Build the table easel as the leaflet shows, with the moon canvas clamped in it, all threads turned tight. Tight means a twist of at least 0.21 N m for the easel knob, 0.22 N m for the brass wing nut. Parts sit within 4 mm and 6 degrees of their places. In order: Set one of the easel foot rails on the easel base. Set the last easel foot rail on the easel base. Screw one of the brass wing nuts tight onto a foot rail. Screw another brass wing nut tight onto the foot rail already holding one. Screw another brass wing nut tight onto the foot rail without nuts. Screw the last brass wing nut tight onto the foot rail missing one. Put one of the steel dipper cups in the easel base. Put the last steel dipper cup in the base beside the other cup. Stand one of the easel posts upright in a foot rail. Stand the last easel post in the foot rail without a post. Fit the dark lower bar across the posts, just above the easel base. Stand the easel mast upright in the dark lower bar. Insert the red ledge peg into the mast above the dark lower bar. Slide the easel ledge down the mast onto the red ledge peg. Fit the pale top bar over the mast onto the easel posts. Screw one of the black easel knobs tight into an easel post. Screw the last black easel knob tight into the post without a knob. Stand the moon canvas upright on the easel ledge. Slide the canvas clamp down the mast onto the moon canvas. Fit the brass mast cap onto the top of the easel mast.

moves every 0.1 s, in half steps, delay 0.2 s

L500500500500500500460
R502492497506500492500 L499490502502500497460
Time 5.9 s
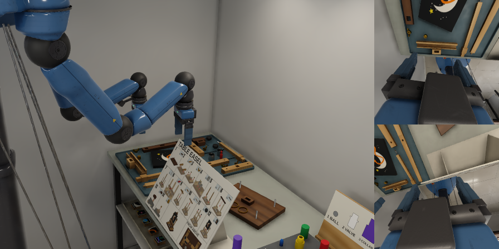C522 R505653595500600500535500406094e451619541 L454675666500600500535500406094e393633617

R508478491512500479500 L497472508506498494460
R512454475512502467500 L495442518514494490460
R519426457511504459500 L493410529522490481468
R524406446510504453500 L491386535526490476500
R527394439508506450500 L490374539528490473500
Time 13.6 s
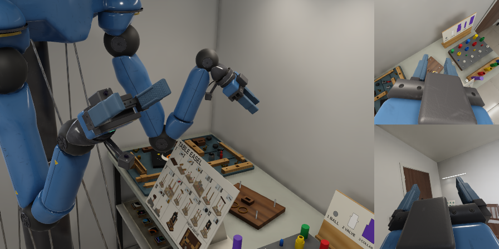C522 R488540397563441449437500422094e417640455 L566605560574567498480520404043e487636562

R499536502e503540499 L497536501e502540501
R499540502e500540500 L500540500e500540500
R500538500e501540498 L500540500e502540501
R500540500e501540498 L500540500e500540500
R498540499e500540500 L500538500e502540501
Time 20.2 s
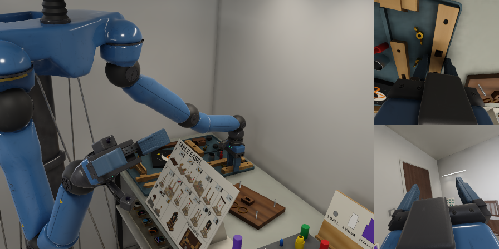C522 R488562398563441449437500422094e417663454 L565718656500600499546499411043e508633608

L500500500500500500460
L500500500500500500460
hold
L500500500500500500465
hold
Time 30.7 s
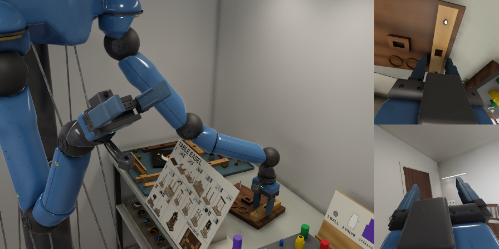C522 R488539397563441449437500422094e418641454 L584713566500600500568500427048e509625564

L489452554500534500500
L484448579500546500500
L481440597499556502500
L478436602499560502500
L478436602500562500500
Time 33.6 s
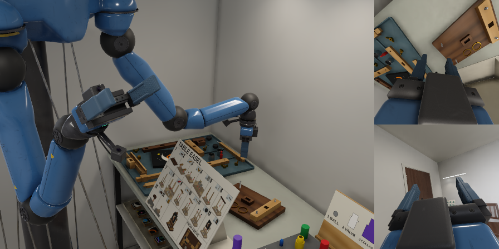C522 R482539408563441449437500422094e411641466 L569679621500600499484499401048e495629593

B456526499
B456527499
B456527499
B457526499
B459525499
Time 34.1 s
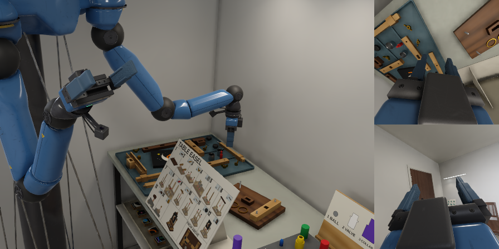C522 R469539433563441449437500423094e398641490 L556679645500600499483499401048e482629617

B463523499
B467520500
B472516500
B478513500
B485509499
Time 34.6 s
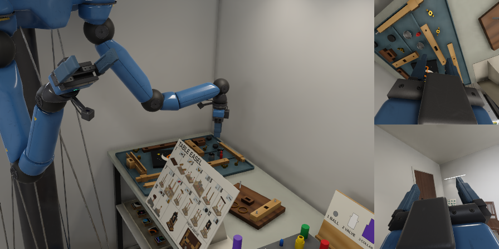C522 R457539454562441449436500423094e386641513 L545679666500600499483499401048e470629639

B492505499
hold
hold
hold
hold
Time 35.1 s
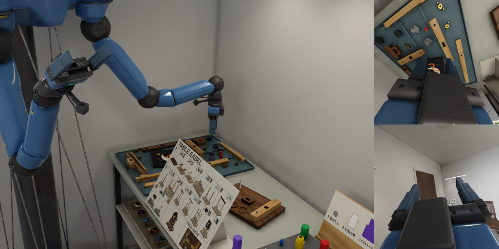C522 R452539464562441449436500423094e382641520 L540679675500600499483499402048e466629646

hold
hold
hold
hold
hold
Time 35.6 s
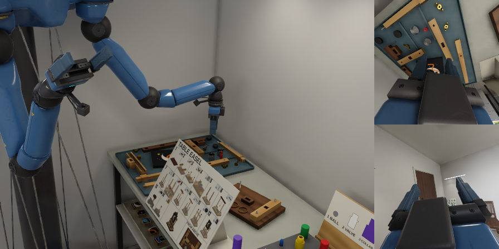C522 R452539463562441449436500423094e382641520 L541679674500600499483499402048e467629646

hold
R500508500e500508500 L500506500e500508500
R499520502e500522500 L499522502e500522500
R499532502e501534498 L499532502e500534500
R500532500e501534498 L500532500e500536500
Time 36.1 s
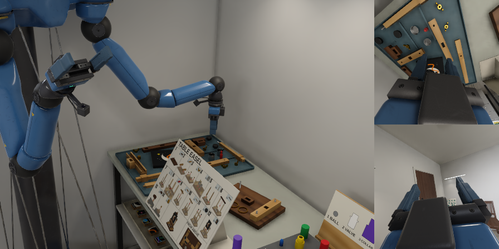C522 R452540462562441449436500423094e382642520 L541680674500600499483499402048e467629646

R500522500e501524498 L501522498e500524500
hold
R498500499
hold
hold
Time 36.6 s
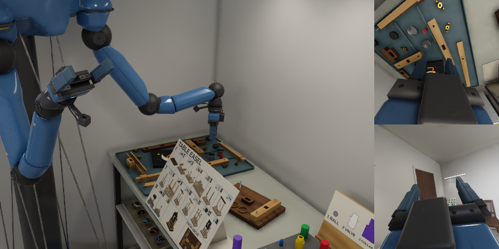C522 R452547463562441449436500423094e382648520 L541686674500600499483499401048e467636646

hold
L492508514500508500500
L482518531500520500500
L466532557500538500500
L451544581500554500500
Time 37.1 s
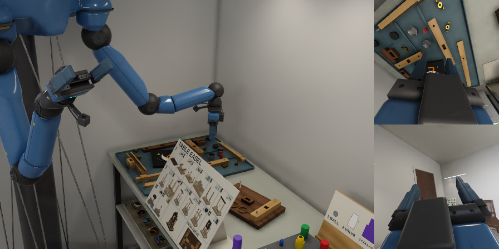C522 R452546463562441449436500423094e382648520 L540687675500600499480499402048e466636647

L442552597500564500500
L440556602501568498500
L441554601501566498500
L445550591500562500500
L459542569502548501500
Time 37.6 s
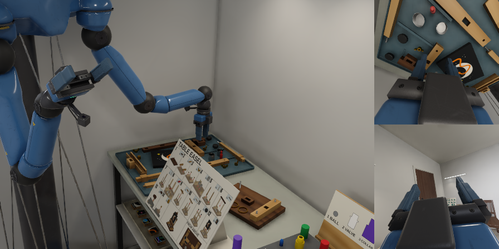C522 R452546463562441449436500423094e382648520 L527699698500600499435499424048e460637655

L474536545503530499500
L489528521503516499500
L497520507
hold
L501502498
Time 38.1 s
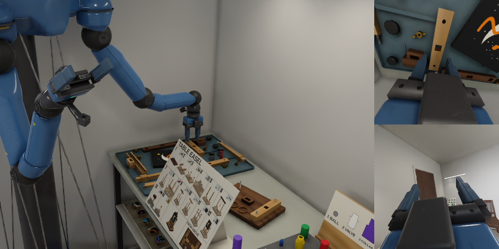C522 R452546463562441449436500423094e382648520 L517711714500600500411500454048e458635663

hold
hold
hold
L500506500
L500514500
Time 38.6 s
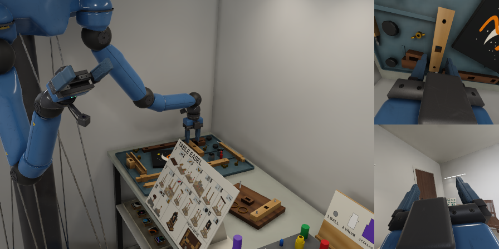C522 R452546463562441449436500423094e382648520 L517712714500600500411500454048e459635663

L500524500
L500532500
L500528500
L500518500
L500508500
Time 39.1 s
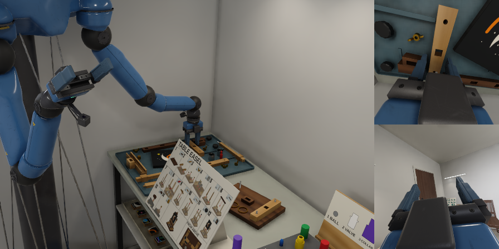C522 R452546463562441449436500423094e382648520 L517717714500600500411500454048e460633664

hold
hold
L500500500500498500460
L500500500500498500460
L500500500500500500460
hold
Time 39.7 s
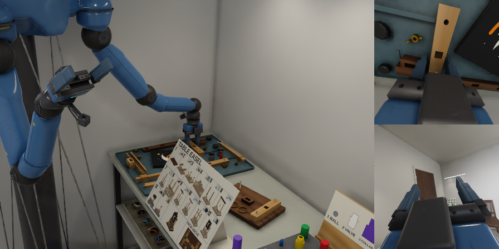C522 R452546463562441449436500423094e382648520 L517720714500600500412500453048e461632665

hold
L500498500500500500467
L500496500
L500488500
L498478499
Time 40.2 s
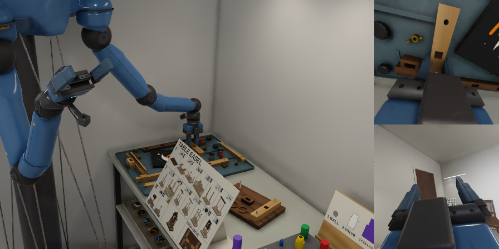C522 R452546463562441449436500423094e382648520 L518720714500600500412500453031e461632665

L501466494500498500500
L505458485500494500500
L512464462500482500500
L519474436498470499500
L527476409497460501500
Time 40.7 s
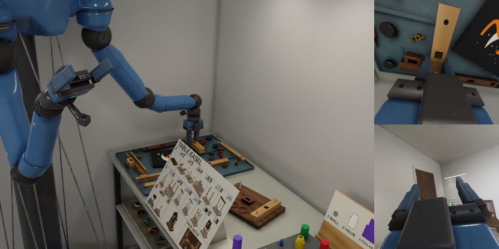C522 R452546463562441449436500423094e382648520 L518713712500600500413500452031e459635662

L534474393499450502500
L535474384500446500500
L534474382500446500500
L535474384498446499500
L535476384498446499500
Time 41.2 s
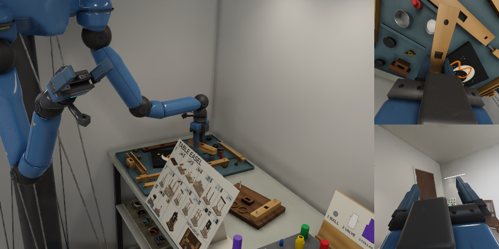C522 R452546463562441449436500423094e382648520 L525707691500600500435500424031e456641648

L535480384498446499500
L536484383500446500500
L537492381500446500500
L539498382498446499500
L538502383498444499500
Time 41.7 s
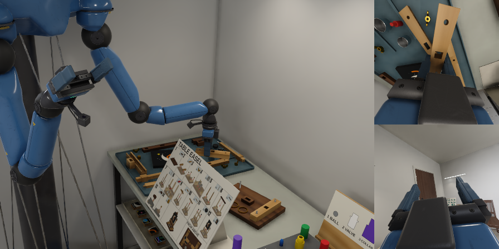C522 R452546463562441449436500423094e382648520 L534700658500600500481500402031e457643637

L536502383498444499500
L535504380498446499500
L536502383501446498500
L535502391501448498500
L531504404498454499500
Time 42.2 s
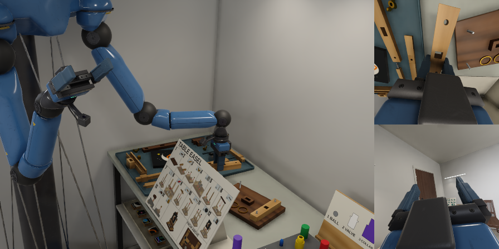C522 R452546463562441449436500423094e382648520 L546701622500600500537500407031e466639626

L522508431498466499500
L512512457498480499500
L505514483498490499500
L502514496
hold
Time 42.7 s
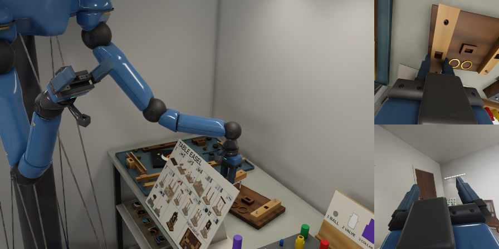C522 R452547462562441449436500423094e382648520 L552703600500600500567500426031e475631616

L499502502
hold
hold
hold
hold
hold
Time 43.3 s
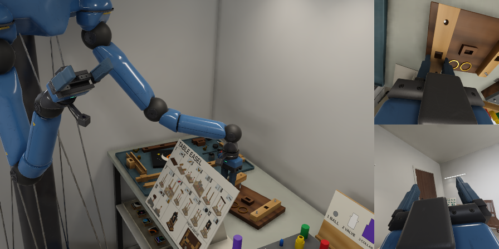C522 R452546463562441449436500423094e382648520 L553705598500600499569500427031e476630615

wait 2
L500500500
L502502501502500501500
L502504501
L501506498
L500508500
L500508500
L500508500
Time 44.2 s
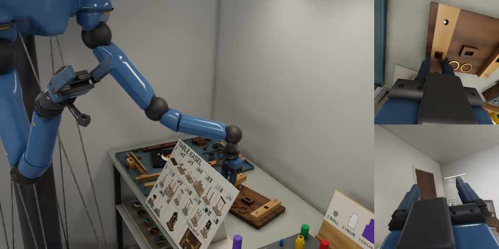C522 R452546463562441449436500423094e382648520 L553706598500600500569500428031e477629615

L500510500
L498510499
L500510500
L500510500
L499510502
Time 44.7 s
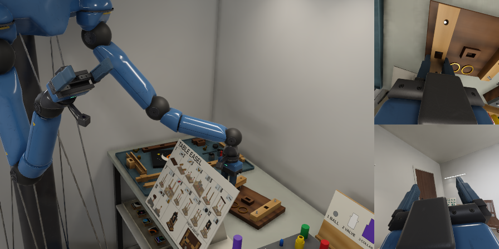C522 R452546463562441449436500423094e382648520 L553709598500600500569500428031e478628615

L499510502
L500508500
L500508500
L500510500
L500510500
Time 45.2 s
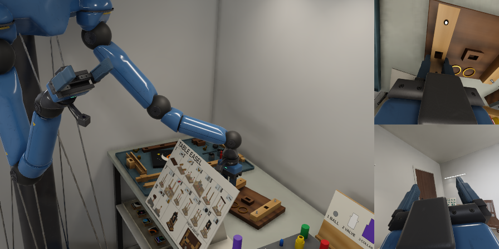C522 R452546463562441449436500423094e382648520 L553712599500600500569500428031e480627615

L498510499
L498510499
L500508500
L500504500
hold
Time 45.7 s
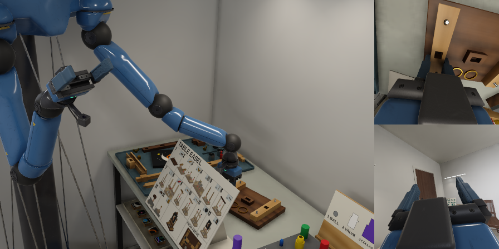C522 R452546463562441449436500423094e382648520 L553715598500600500569500428031e481626614

hold
L502500501500500500500
hold
L500500500
hold
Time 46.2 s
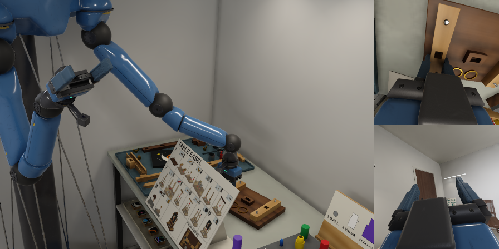C522 R452546463562441449436500423094e382648520 L553716598500600500569500427031e482625614

L500498500
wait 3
L500500500500500500510
L500500500500500500509
hold
hold
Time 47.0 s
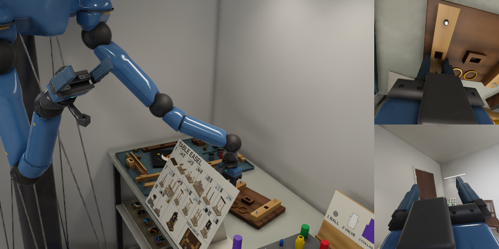C522 R452546463562441449436500423094e382648520 L554716598500600500569500427031e482625614

hold
hold
hold
L497494501
L497486501
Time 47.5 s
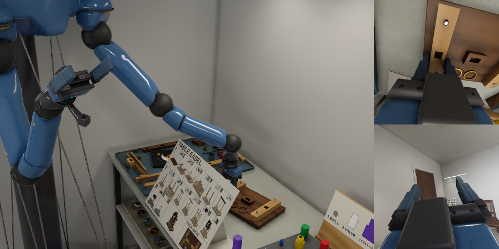C522 R452546463562441449436500423094e382648520 L554716598500600500569500427040e482625614

L498476505
L496464514
L493466536500498500500
L488476567
L484484596500496500500
